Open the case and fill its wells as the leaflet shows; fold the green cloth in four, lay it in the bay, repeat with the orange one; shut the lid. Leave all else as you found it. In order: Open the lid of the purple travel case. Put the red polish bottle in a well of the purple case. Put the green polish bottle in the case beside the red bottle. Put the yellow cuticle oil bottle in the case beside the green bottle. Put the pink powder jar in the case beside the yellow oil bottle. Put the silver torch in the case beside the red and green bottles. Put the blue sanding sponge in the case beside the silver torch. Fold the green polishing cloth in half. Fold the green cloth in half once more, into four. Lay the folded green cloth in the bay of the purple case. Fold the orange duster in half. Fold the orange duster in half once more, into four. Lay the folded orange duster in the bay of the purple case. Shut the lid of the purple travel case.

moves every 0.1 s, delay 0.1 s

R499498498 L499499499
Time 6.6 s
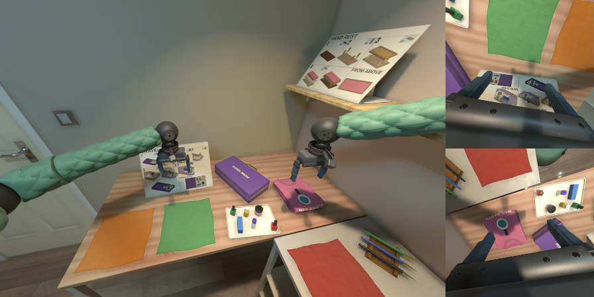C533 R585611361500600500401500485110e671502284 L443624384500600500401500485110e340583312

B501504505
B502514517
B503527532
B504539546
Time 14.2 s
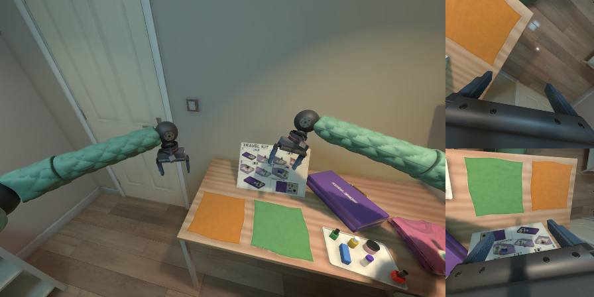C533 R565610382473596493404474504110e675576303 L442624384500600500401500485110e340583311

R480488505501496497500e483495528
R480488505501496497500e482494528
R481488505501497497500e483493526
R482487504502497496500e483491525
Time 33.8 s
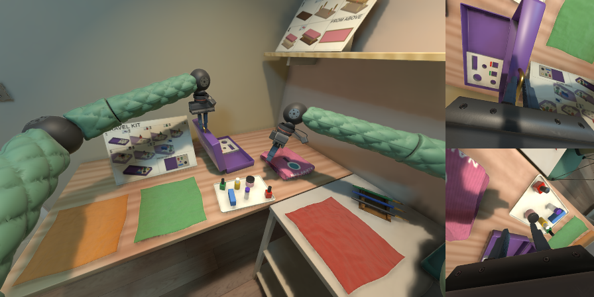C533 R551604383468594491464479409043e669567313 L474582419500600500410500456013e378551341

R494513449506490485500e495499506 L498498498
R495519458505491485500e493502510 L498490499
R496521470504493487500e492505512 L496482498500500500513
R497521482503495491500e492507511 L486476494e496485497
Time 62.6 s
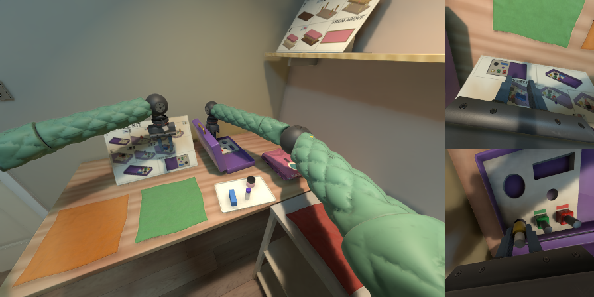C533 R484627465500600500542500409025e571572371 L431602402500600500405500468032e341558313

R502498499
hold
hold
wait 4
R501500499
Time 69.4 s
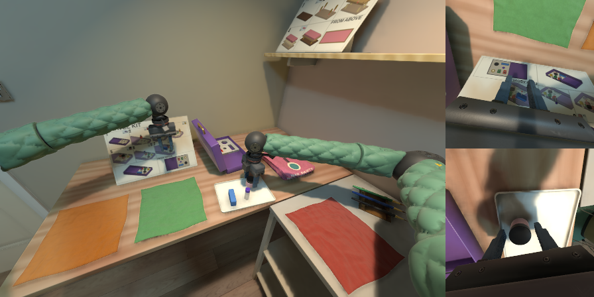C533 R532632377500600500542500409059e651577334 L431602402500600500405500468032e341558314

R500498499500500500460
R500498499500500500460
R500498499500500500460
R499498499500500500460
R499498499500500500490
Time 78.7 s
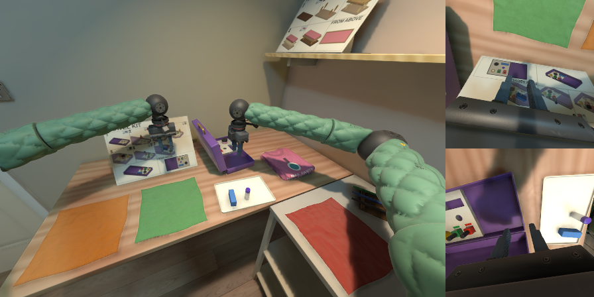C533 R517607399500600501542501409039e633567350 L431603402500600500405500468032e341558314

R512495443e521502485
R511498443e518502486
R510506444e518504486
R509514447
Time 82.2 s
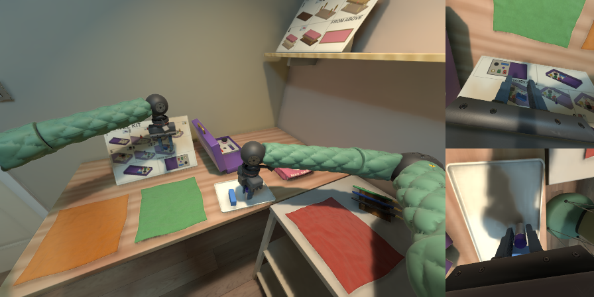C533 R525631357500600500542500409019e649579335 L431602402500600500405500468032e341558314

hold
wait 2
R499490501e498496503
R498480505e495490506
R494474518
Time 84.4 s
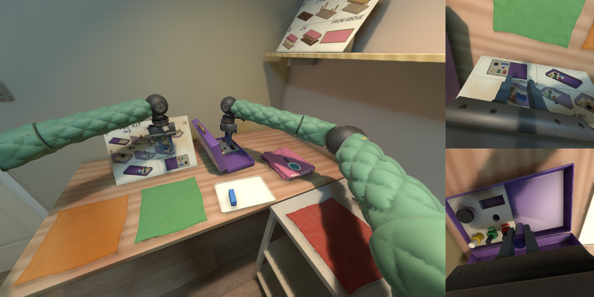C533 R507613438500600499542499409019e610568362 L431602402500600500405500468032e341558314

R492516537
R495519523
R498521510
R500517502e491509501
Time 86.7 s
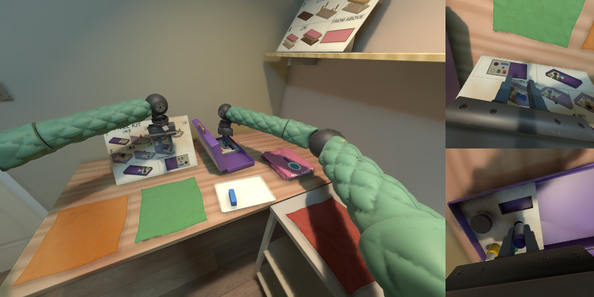C533 R504626452500600500542500409019e597573366 L431602402500600500405500468032e341558314

R500502501
R500503500501500500500
R501504499
R501504499
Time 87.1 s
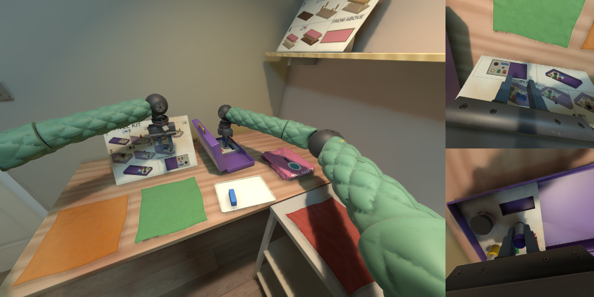C533 R503628453500600500542500409019e597573366 L431602402500600500405500468032e341558314

R501504499
R500504499
R501504499
hold
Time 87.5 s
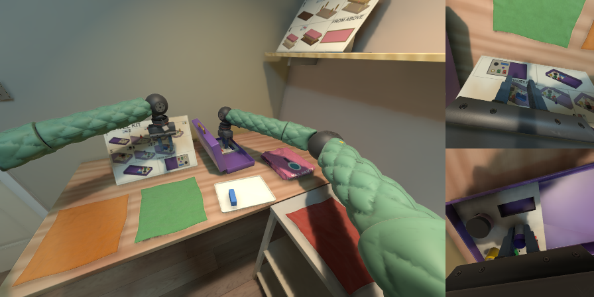C533 R503631453500600500542500409019e597575366 L431602402500600500405500468032e341558314

hold
hold
R500498499500500500510
hold
hold
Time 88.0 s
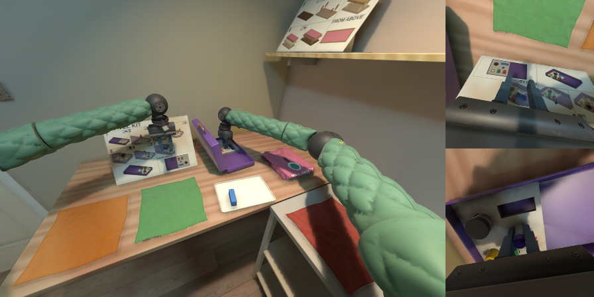C533 R504631453500600500542500409019e597575366 L431602402500600500405500468032e341558314

hold
R501495499500501500500
R501487499500505500500
R500475499500509500500
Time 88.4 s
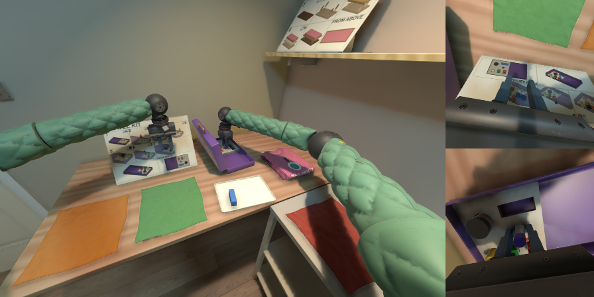C533 R504630453500600500540500409029e597575366 L431602402500600500405500468032e341558314

R500461499500513500500e491485504
R500451499500516500500e491480504
R501448498500518500500e492480503
R501448497500519500500e490480504
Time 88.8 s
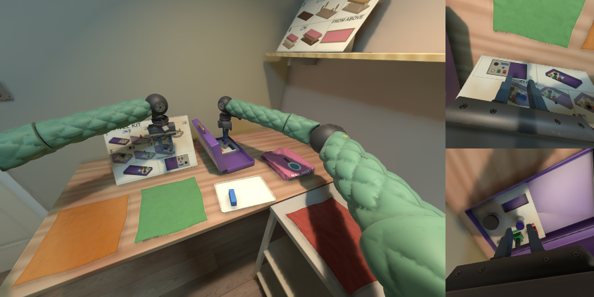C533 R503614453500600500521500402029e597568366 L431602402500600500405500468032e341558314

R502452493500519500500
R502457486500519500511
R503465478500519500500
R504473470500519500500
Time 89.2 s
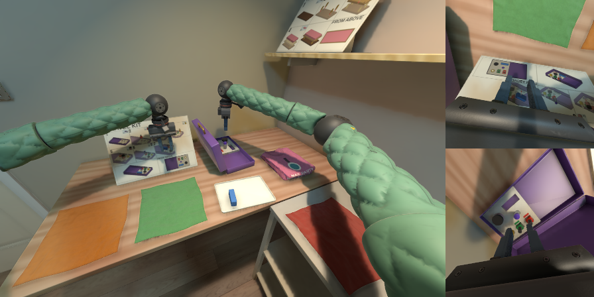C533 R504597450500600501496501400029e598560366 L431602402500600500405500468032e341558314

R506481461500518501500e516499495
R506488453499518501500e522502492
R508493448499519500500e524505491
R507497445499519500500e522506491
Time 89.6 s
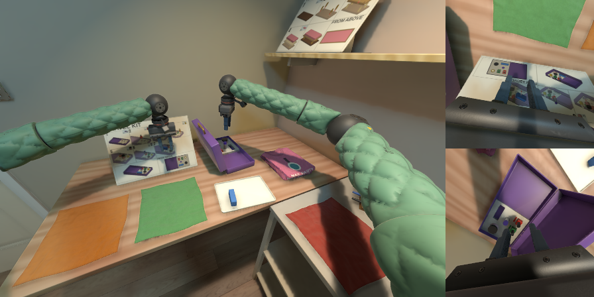C533 R506588432500600501466501406040e608558363 L431602402500600500405500468032e341558314

R506500445499519500500
R505502444499519500500
R504504445499518500500
R504507445499518500500e517508491
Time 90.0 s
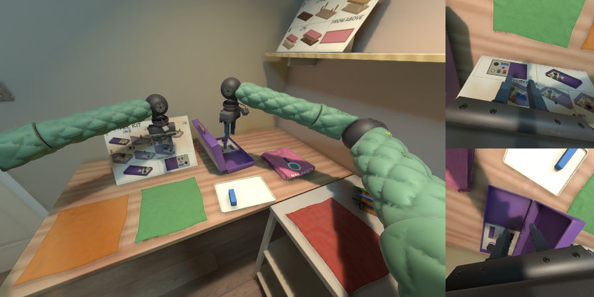C533 R508588409500600501441501419040e619559358 L431602402500600500405500468032e341558314

R504508445499518501500e516508491
R504508444500519501500e515509491
R504510446499518500500e514510492
R503511446499519500500e511507493
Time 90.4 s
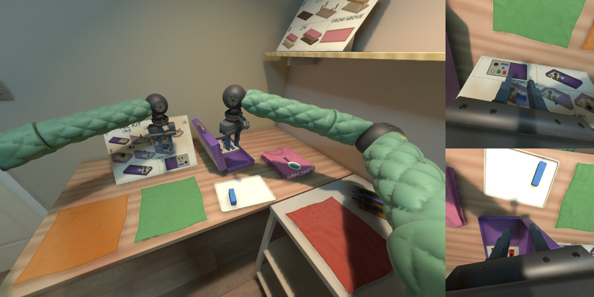C533 R510591386500600501421501438040e628562353 L431602402500600500405500468032e341558314

R501518448499519500500
R499522453499518500500
R498528455499519500500
R498530462499519500500
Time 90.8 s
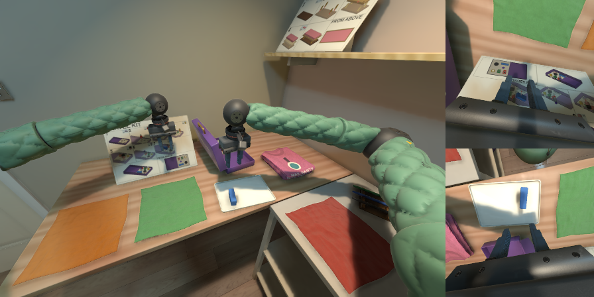C533 R510598368500600501409500459040e633564350 L431602402500600500405500468032e341558314

R498531474499517500500
R499530484500514501500
R500524491500511500500
R500514497500507500500
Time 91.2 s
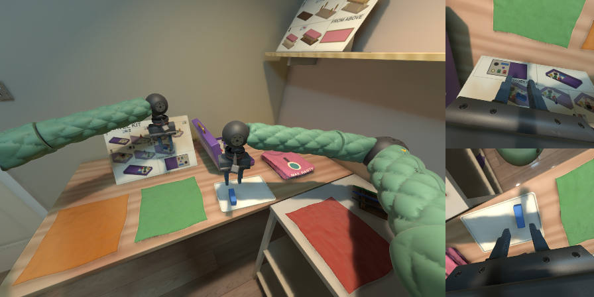C533 R509613355500600500401500485040e634572349 L431602402500600500405500468032e341558314

R499506499
R500501499500501500500
hold
hold
R500508499500499500500e501504499
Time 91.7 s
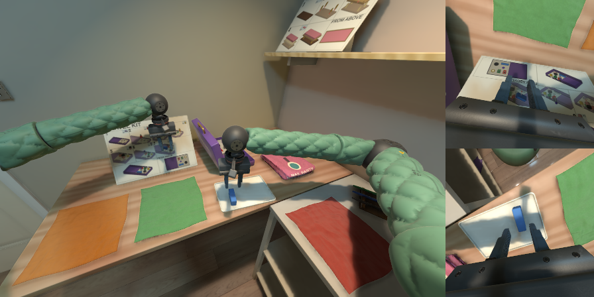C533 R509616355500600500401500490040e634574349 L431602402500600500405500468032e341558314

R500517499500498500500e502509498
R501523499500498500500e502514497
R501526498500498500500e502517497
R500523499e501513498
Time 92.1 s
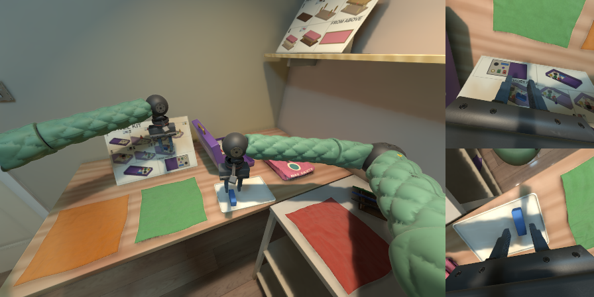C533 R509623355500600500401500488040e634578348 L431603402500600500405500468032e341559314

R500519499
R499510499
hold
R500499499
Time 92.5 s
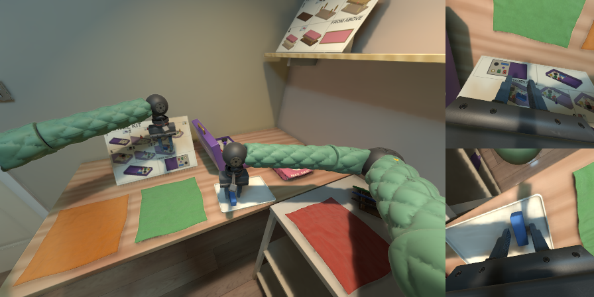C533 R509632355500600500401500487040e634582347 L431602402500600500405500468032e341558314

R500498499500500501477
hold
R500499499500500500500
hold
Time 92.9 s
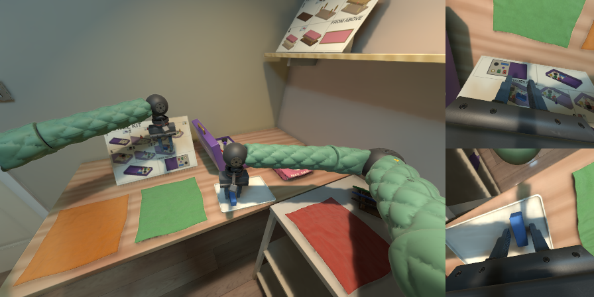C533 R509632355500600500401500487040e635582347 L431602402500600500405500468032e341558314

hold
hold
hold
hold
R500498499500500500497
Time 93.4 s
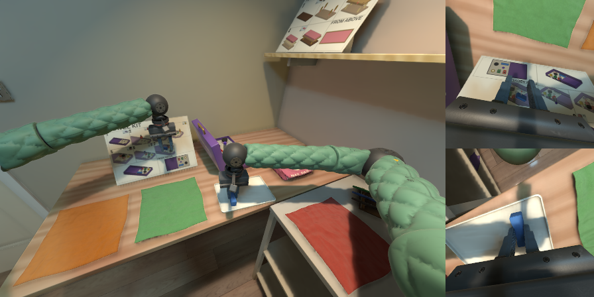C533 R509632355500600500401500487018e635582347 L431602402500600500405500468032e341558314

hold
hold
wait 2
R500488500
R501478504
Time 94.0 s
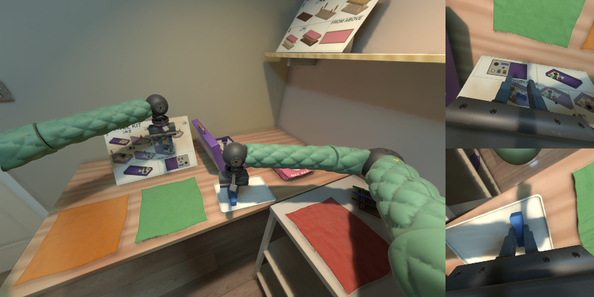C533 R509632355500600500401500487016e635582347 L431602402500600500405500468032e341558314

R503470518500499500500
R506470534500498500500
R508477545500497500500
R509485551500496500500e497492503
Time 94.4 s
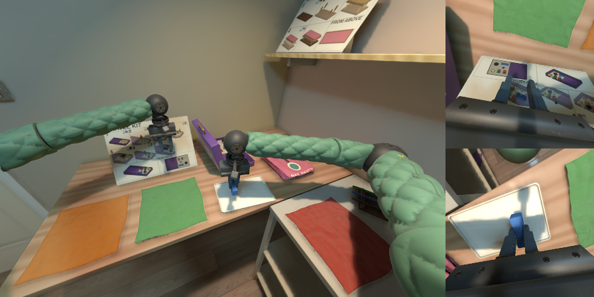C533 R510622361500600500401500486016e635576347 L431602402500600500405500468032e341558314

R510489554500496500500e496491504
R509489554501497500500
R508489555501497500500
R505491554501497500500
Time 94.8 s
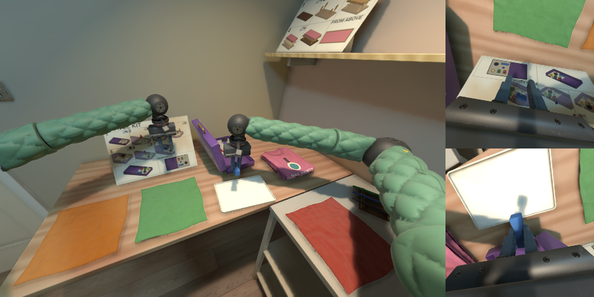C533 R515616386500600499402499480016e635572348 L431602402500600500405500468032e341558314

R503492555501497500500
R501493556501497500500e476497515
R499494555e472495517
R498494556501498499500e470497517
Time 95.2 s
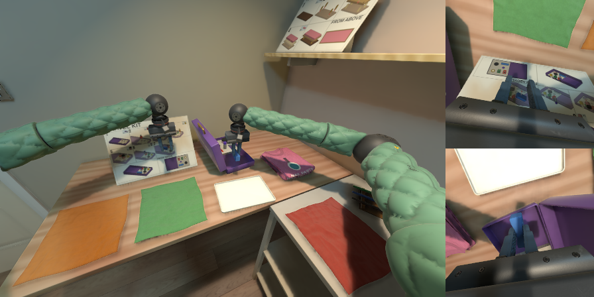C533 R516613407499600499403499476016e628570352 L431602402500600500405500468032e341558314

R497497554501497499500e466500518
R496499556501496500500e464499518
R496504554501494500500e463501517
R496508552501492500500e460502517
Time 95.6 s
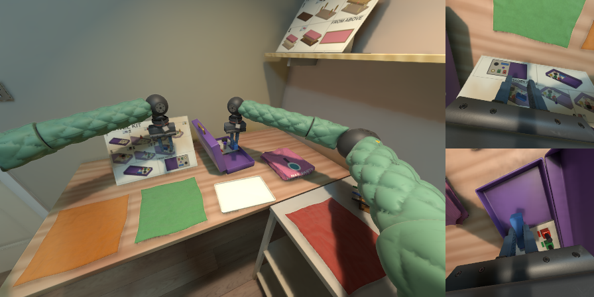C533 R516612431500600499404500472016e617568359 L431603402500600500405500468032e341558314

R496513546501491500500
R497516538502491500500
R498519522
R499519508501498500500
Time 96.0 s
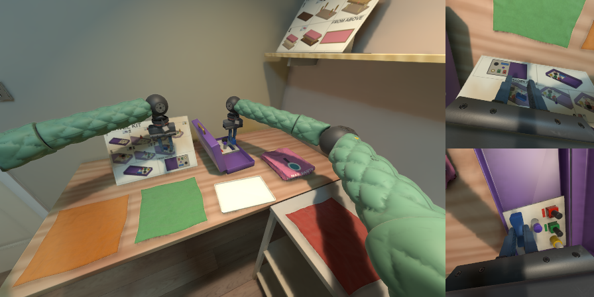C533 R514618454500600499408499460016e604569364 L431603402500600500405500468032e341558314

R500516500
R500511499
R500508499
R500507499
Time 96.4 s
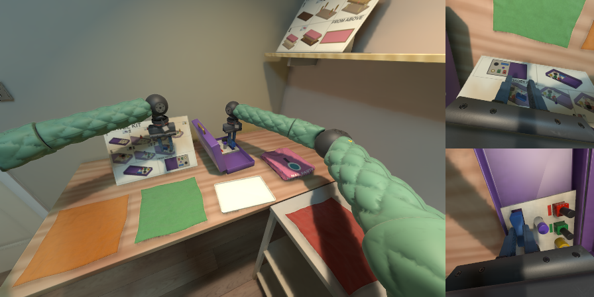C533 R514625456500600500409499458016e602573364 L431602402500600500405500468032e341558313

hold
hold
hold
hold
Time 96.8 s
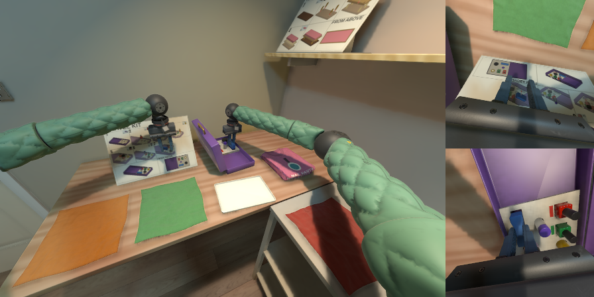C533 R514627456500600500409500458016e602574364 L431603402500600500405500468032e341558314

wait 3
R500499499501500507500
R500498500501500514500
R504499500500500518500e515517492
R504500499500500518500
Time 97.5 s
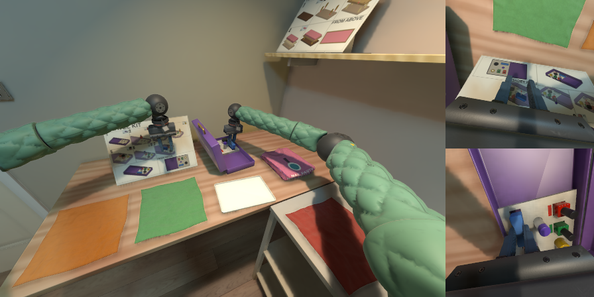C533 R514627457490599501410491458016e606576362 L431603402500600500405500468032e341558314

R504501499501500512500
R501502498
R500500497499500500500
R501500496498500499500
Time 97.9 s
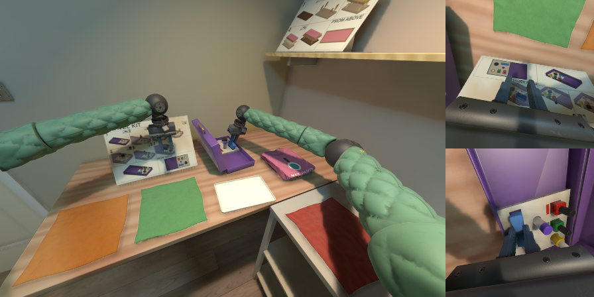C533 R515627457473596501412476458016e612580359 L431602402500600500405500468032e340558314

R500501498494499497500
R500502500490498495500
R500500502493499495500
R501499502499500495500
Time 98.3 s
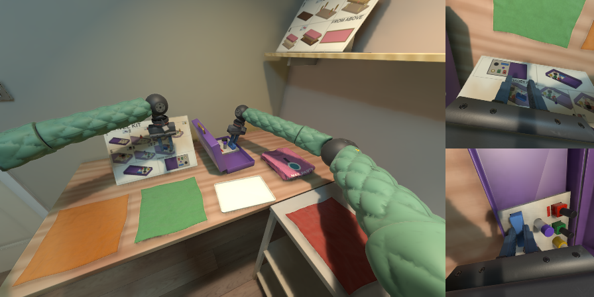C533 R515628456476597495412476459016e607580361 L431602402500600500405500468032e341558314

R501499500504500491500
R498500498507500486500
R497504498507500486500
R497507498505500490500
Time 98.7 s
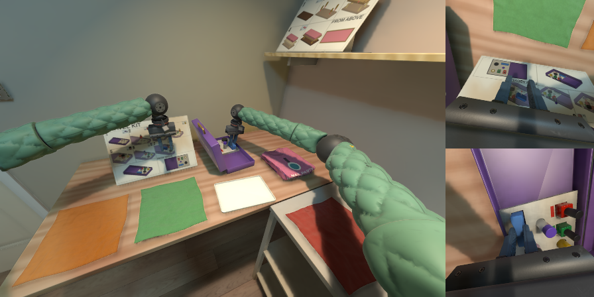C533 R515629457487599494410486458016e604577363 L431602402500600500405500468032e341558313

R499506498503500494500
hold
hold
hold
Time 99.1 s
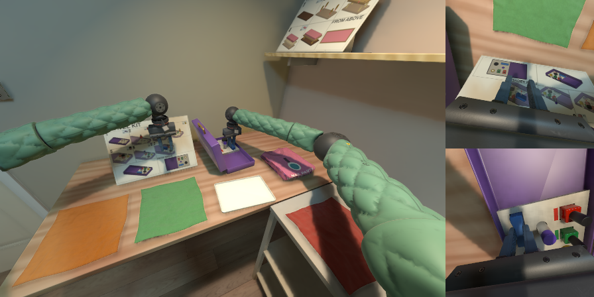C533 R514631456500600501409501458016e602575364 L431602402500600500405500468032e341558314

R501499499500500500515
hold
hold
hold
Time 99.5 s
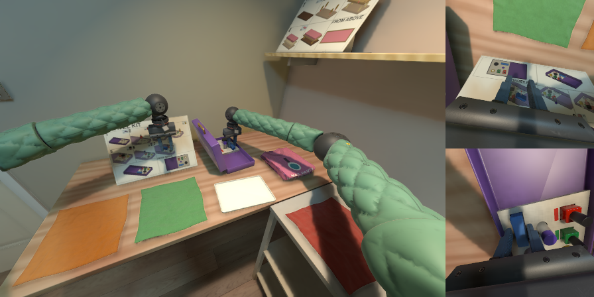C533 R514632456501600501409501458031e602576364 L431602402500600500405500468032e341558314

R500496499
R500488498e492495503
R500477495
R503464487
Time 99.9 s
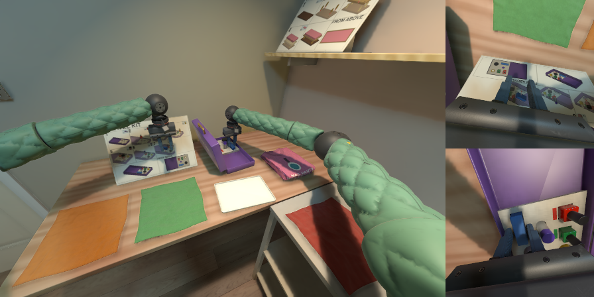C533 R514629456500600501409501458031e602574364 L431602402500600500405500468032e341558313

R505458476500501500500
R508463462
R509473452499501500500e527494489
R510482447499502500500e529498487
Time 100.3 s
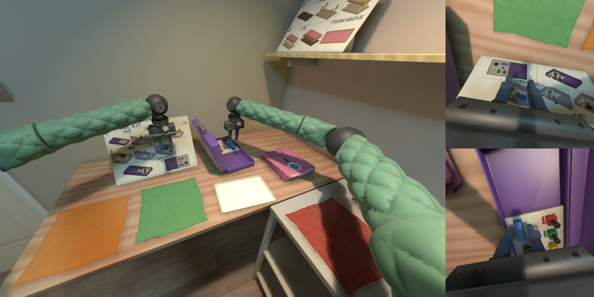C533 R516615447501600501409501459031e610569361 L431602402500600500405500468032e341558313

R510486445e529499486
R508489443499501501500
R505490445499501501500
R500492444499501500500
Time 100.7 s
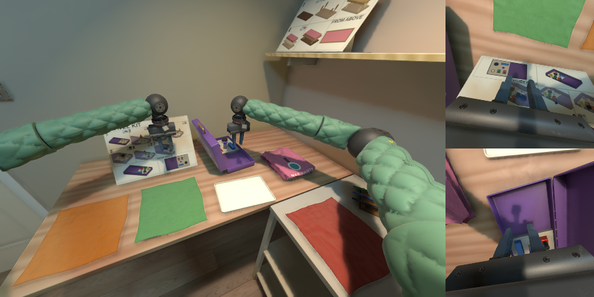C533 R520608421500600501408500461031e625567354 L431602402500600500405500468032e341558314

R495495443499501500500e513501492
R490497443499501500500
R486499444499501500500 L501499498
R481503446 L509499494
